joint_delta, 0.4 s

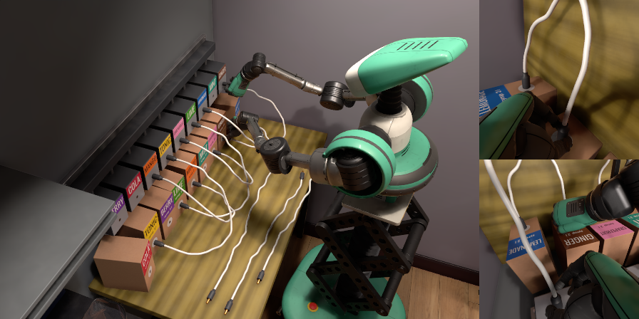R joints 62 14 -35 77 23 -86 -109, 692 -162 268, 84 -40 -36, -11 54 -84, 14, tips 15 26 124, 15 66 126, 6 43 74, -10 40 66, -21 39 60. L joints 71 -4 -84 41 45 -39 -45, 666 -73 59, 67 33 -67, -12 93 34, 1, tips 20 -37 123, 16 -62 126, 7 -45 63, -10 -43 56, -22 -42 51. Torso joints 275. Base. Camera -153 1120 1264, 39 -62 -68, -85 -53 0

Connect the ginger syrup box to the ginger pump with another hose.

R505495499483500507497491t500505501i501490500m500500500r500500500l500500500 L467559543526543625478499t501463479i509545473m500500500r500500500l500500500
